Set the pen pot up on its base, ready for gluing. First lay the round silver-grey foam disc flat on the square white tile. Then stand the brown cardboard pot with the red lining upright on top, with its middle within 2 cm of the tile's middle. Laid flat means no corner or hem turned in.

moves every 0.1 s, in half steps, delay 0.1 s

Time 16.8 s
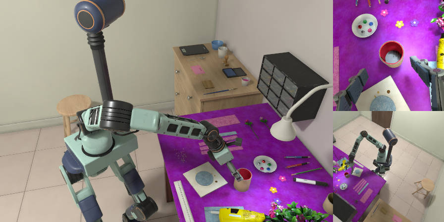C538 R565727440548587510521500402100e457626407

R517498492
hold
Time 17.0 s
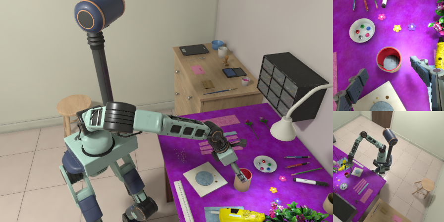C538 R568727439548587510519501402100e459627407

R500498500
R500500500
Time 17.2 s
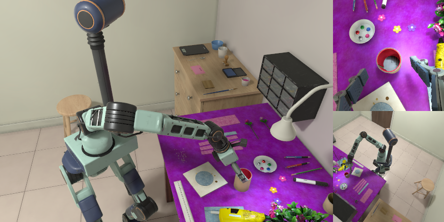C538 R568727439548587510519501402100e460628407

R502504500
R510514501
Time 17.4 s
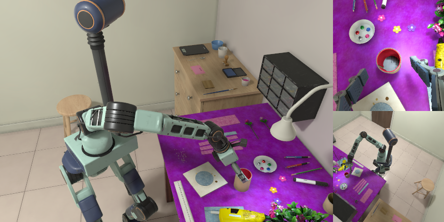C538 R569727439548587510519500402100e460627407

R520530503
R526550505
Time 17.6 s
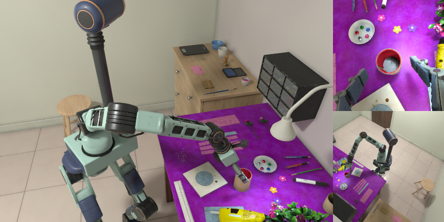C538 R570729439549587510519500402100e461628408

R528562506
R522556503
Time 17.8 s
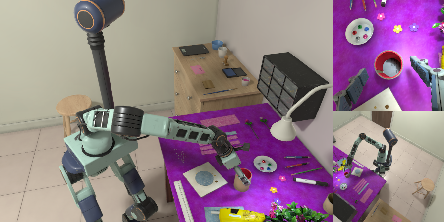C538 R573735440548587510519501402100e464632408

R516538502
R506518501
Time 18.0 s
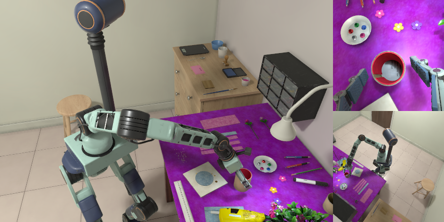C538 R575741440548587510519501402100e469635409

R502506500
hold
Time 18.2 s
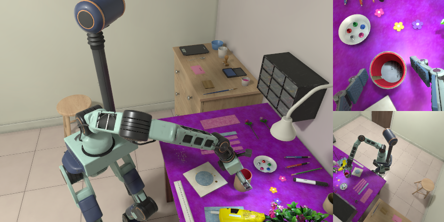C538 R576742440548587510519500402100e470637409

hold
R500500500498500500466
hold
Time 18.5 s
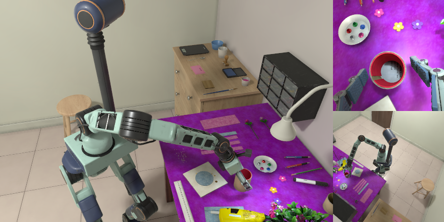C538 R576742440549587510519500402100e470637409

R500500502500500500500
hold
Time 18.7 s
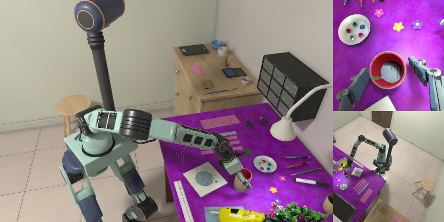C538 R576742440549587509519500402088e470636410

R500500500
R500500500
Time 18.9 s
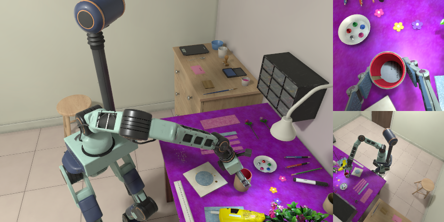C538 R576742440549587509519500402068e470636409

hold
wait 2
R496486499
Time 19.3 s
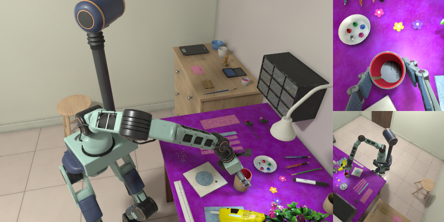C538 R576742440549587509519500402067e470636409

R490470503
R471456506500498500500
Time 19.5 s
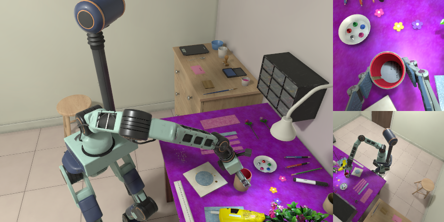C538 R575741440549587509519500402067e470636409

R448450513500494500500
R425462516500490500500
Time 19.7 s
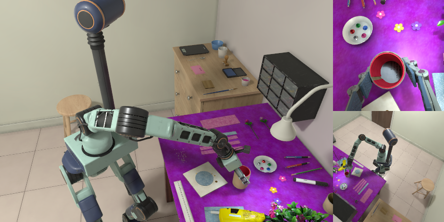C538 R573737441549587510519500402067e466632409

R410482523500486500500
R402498523500484500500
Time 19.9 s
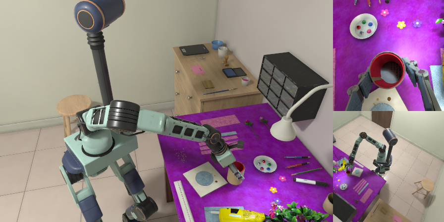C538 R565732442549587511523500403067e460626409

R400506525502486502500
R406514524502488502500
